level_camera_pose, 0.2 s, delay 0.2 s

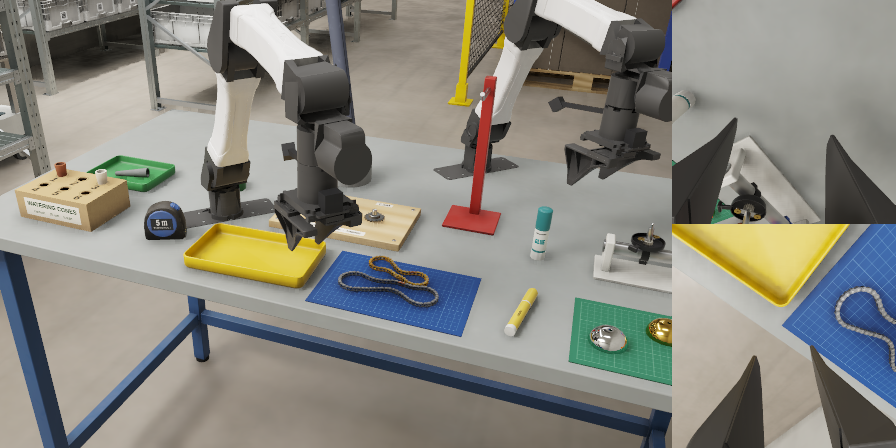R -44 487 873, 0 100 -3, 87 2 49, 43. L 465 474 1100, -2 100 -3, 90 3 43, 75. Camera 590, 0 47 89, 100 -1 0
R489622468500600497587502549043 L616618525498600497590503543075

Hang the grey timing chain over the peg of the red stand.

R504629476506599490573502568024
